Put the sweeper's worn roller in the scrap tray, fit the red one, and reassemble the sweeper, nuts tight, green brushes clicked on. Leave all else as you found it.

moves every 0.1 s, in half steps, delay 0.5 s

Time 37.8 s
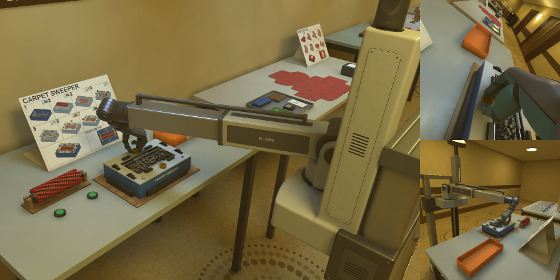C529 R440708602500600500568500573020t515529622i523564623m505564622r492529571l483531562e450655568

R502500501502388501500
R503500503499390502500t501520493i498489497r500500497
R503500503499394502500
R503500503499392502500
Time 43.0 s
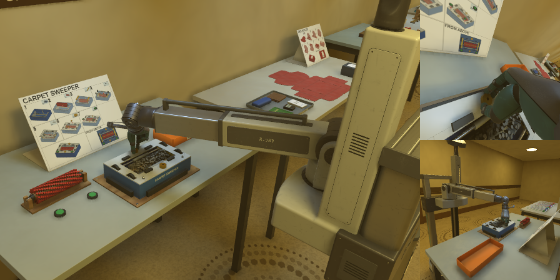C529 R441708602501600500469500595019t516529621i524563623m505563622r492528568l484531559e475655566

R502500504499390502500t499518493i498486496m501490496r500501497
R502500504496388502500
R500500503496386502500
R500500503497386500500
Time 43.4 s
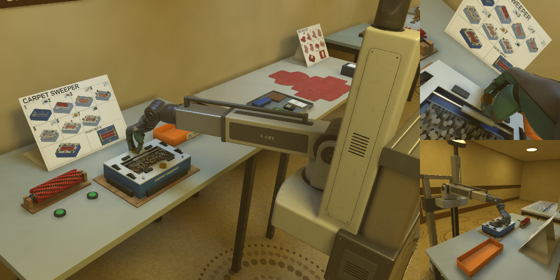C529 R441708602501600501415501553019t516530621i524564623m505564622r492528566l483531557e488654579

R500500503497386500500i497488497
R500500503497388497500t500513496i498493498m499494498r500500499
R500500503497386497500t500503500i500498500m500499500r500500499
R500500503497402497500t501500500i501500500m500501500r499500500l500500499
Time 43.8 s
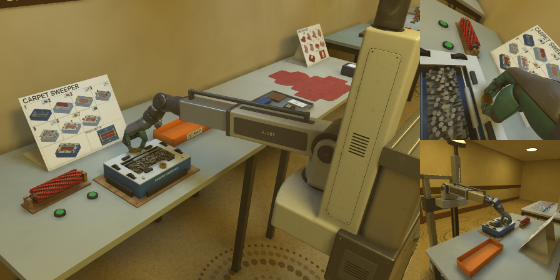C529 R441708602500600501403501474019t514530621i525563623m507565622r492529564l483531556e485655599

R500498503497444497500t501500500i500501500r499500500l500500499
R500496503498494499500t500499500m500501500r500500499l500500501
R500496503498552499500i500501500m500501500r501500500l500500501
R503496503498594499500t499496499i500504499m500504499r500500501
